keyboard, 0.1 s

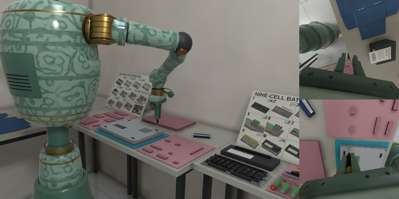R 47 387 1282, 1 100 1, -48 1 -88, 12. L -639 307 1477, 0 100 1, -25 -1 97, 22. Base. Camera 506, 0 22 97, 100 -1 0

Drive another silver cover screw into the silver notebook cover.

R> q13 x12
